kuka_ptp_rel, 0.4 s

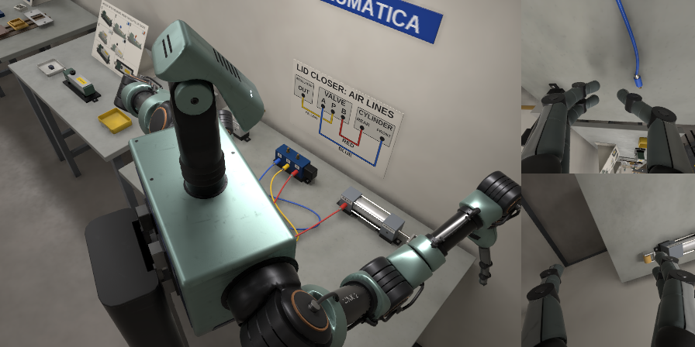R joints 48 -11 67 -8 -115 -85, 622 -144 301, 0 0 -100, 0 100 0, 126, tips 0 -75 146, 12 74 147, -12 74 147. L joints -38 71 91 42 -53 27, 288 651 99, 5 37 -93, -99 -12 -10, 24, tips 0 22 145, 12 -20 146, -12 -21 146. Torso joints 930. Base. Camera -49 -423 1173, 29 62 -73, 90 -43 -1

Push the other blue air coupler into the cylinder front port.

R: PTP_REL {A1 -0.02, A2 0.05, A3 0.03, A4 0.06, A5 -0.01, A6 -0.02}
L: PTP_REL {A1 2.54, A2 -2.76, A3 -19.59, A4 32.75, A5 2.81, A6 -12.82}
L: GRIP(24.8)
